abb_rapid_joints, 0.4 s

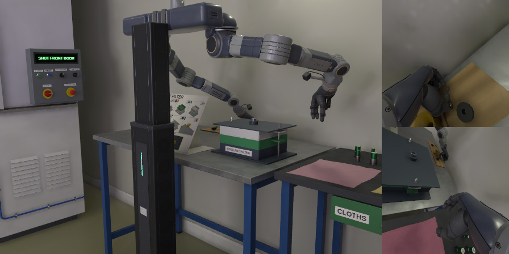R joints 98 83 -100 80 122 -67 -77, 370 -478 1058, 0 0 -100, 66 76 0, 52, tips 15 13 124, 23 80 126, 7 80 125, -10 41 66, -22 40 59. L joints 14 61 -98 39 48 -31 45, 670 116 873, 1 -1 -100, -100 9 -1, 10, tips 17 -28 106, 18 -63 107, 6 -44 74, -10 -40 66, -22 -38 59. Torso joints 731. Base. Camera -962 -1181 1270, 66 73 -17, 74 -67 -1
T_ROB_R: MoveAbsJ [98.0,83.2,-99.6,79.7,121.6,-67.4,-77.2], vmax, fine, tool0;
T_ROB_R: g_MoveTo 52.0;
T_ROB_R: Set_thumb [14.9,13.1,124.5];
T_ROB_R: Set_index [23.3,80.0,125.6];
T_ROB_R: Set_middle [6.8,80.3,124.9];
T_ROB_R: Set_ring [-9.7,40.7,65.8];
T_ROB_R: Set_little [-21.7,39.6,59.0];
T_ROB_L: MoveAbsJ [14.3,61.3,-98.2,38.8,47.8,-31.1,45.4], vmax, fine, tool0;
T_ROB_L: g_MoveTo 10.1;
T_ROB_L: Set_thumb [17.2,-28.2,105.9];
T_ROB_L: Set_index [17.8,-63.0,107.2];
T_ROB_L: Set_middle [6.3,-43.7,74.4];
T_ROB_L: Set_ring [-10.2,-40.0,65.7];
T_ROB_L: Set_little [-21.6,-38.5,59.3];
Set_torso [730.9];
Set_base [0.0,0.0,0.0];

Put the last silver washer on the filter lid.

T_ROB_R: MoveAbsJ [97.7,83.2,-99.6,79.4,121.6,-67.3,-77.1], vmax, fine, tool0;
T_ROB_R: g_MoveTo 52.2;
T_ROB_R: Set_thumb [14.9,13.8,124.4];
T_ROB_R: Set_index [23.3,79.7,125.6];
T_ROB_R: Set_ring [-9.7,40.8,65.0];
T_ROB_R: Set_little [-21.3,39.7,58.4];
T_ROB_L: MoveAbsJ [12.9,61.2,-97.4,36.0,50.8,-30.9,42.5], vmax, fine, tool0;
T_ROB_L: g_MoveTo 12.8;
T_ROB_L: Set_thumb [17.2,-27.6,106.7];
T_ROB_L: Set_index [16.8,-69.1,108.1];
T_ROB_L: Set_middle [6.5,-43.8,74.3];
T_ROB_L: Set_ring [-9.5,-40.2,66.1];
T_ROB_L: Set_little [-20.9,-38.9,59.6];
Set_base [0.2,-0.1,0.0];
